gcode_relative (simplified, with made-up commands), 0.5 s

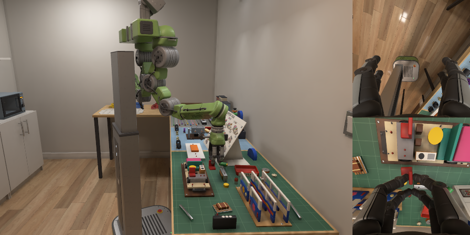R 226 -498 927, -1 0 -100, 29 96 -1, 3, tips 18 -10 147, 18 9 147, -18 6 146, -18 -6 146. L 68 548 1006, 0 0 -100, 100 1 0, 126, tips 18 74 147, 18 -74 147, -18 -74 147, -18 74 147. Base. Camera -374 -1407 1407, 38 89 -24, 92 -39 0

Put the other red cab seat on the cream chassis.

T1 G91 G1 X-37.4 Y9.5 Z-19.0 A-0.1 B-0.2 C-3.3 S0.0
T2 G91 G1 X-0.2 Y0.4 Z-0.2
